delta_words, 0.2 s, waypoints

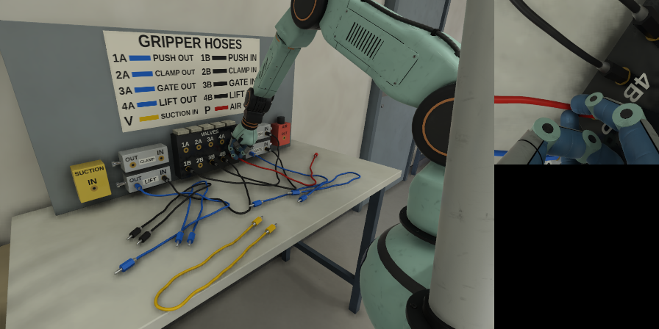R -39 348 950, -29 90 34, -57 -45 69, 15, tips 0 28 99, 7 -2 145, -10 -2 145. Base. Camera 413, 0 37 93, 100 1 0

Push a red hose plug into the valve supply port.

R right 6 down 3 near 7 tipaway 0 close 14t500500500i494508500m508508499 B500500500
